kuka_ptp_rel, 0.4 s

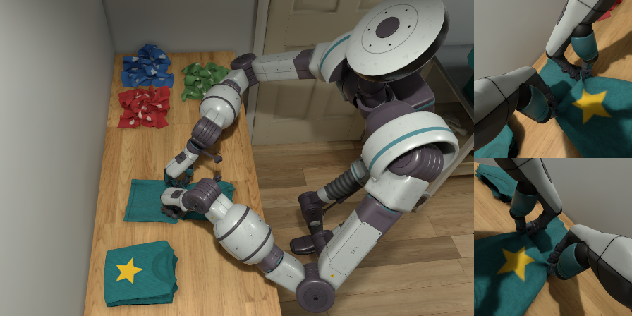R joints 74 42 -60 116 33 -76 49, 691 -86 823, 0 0 -100, 97 26 0, 0, tips 22 46 154, 30 66 156, 6 66 155. L joints 60 24 -35 109 35 -81 9, 715 29 824, 1 0 -100, -82 58 -1, 0, tips 21 -45 154, 29 -65 155, 4 -62 154. Torso joints 426. Base. Camera 710 720 2019, -17 -59 -79, -98 20 5

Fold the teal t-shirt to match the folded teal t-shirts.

R: PTP_REL {A1 0.69, A2 0.01, A3 0.57, A4 0.89, A5 0.74, A6 -1.66, A7 0.40}
L: PTP_REL {A1 0.73, A2 -0.07, A3 0.21, A4 0.75, A5 0.36, A6 -1.25, A7 0.45}
